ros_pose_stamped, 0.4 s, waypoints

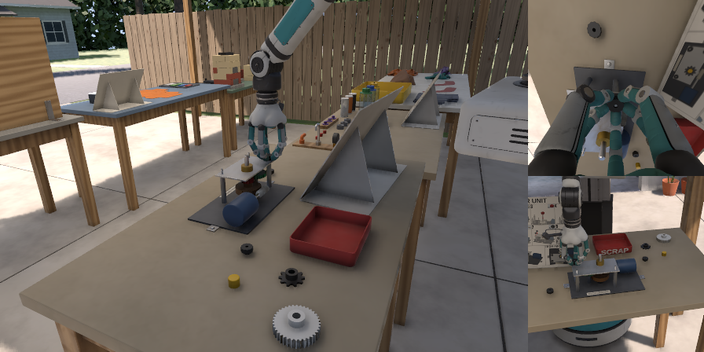R 684 22 108, 0 0 -100, -81 59 0, 21, tips 0 -19 146, 18 -6 146, 11 15 146, -11 14 146, -18 -6 146. Camera 44 775 438, 61 -70 -37, -76 -65 -3
pose: {position: {x: 0.6844, y: 0.0215, z: 0.1080}, orientation: {x: 0.452, y: -0.892, z: 0.000, w: 0.001}}
gripper: {position: 0.0211}
thumb: {thumb_x: 0.0000, thumb_y: -0.0191, thumb_z: 0.1461}
index: {index_x: 0.0175, index_y: -0.0057, index_z: 0.1458}
middle: {middle_x: 0.0109, middle_y: 0.0147, middle_z: 0.1464}
ring: {ring_x: -0.0111, ring_y: 0.0144, ring_z: 0.1464}
little: {little_x: -0.0177, little_y: -0.0058, little_z: 0.1459}

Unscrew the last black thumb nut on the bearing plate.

pose: {position: {x: 0.6846, y: 0.0214, z: 0.1085}, orientation: {x: 0.635, y: -0.773, z: 0.002, w: -0.001}}
gripper: {position: 0.0242}
thumb: {thumb_x: 0.0000, thumb_y: -0.0210, thumb_z: 0.1464}
index: {index_x: 0.0181, index_y: -0.0052, index_z: 0.1458}
middle: {middle_x: 0.0109, middle_y: 0.0152, middle_z: 0.1470}
ring: {ring_x: -0.0122, ring_y: 0.0161, ring_z: 0.1469}
little: {little_x: -0.0193, little_y: -0.0063, little_z: 0.1462}
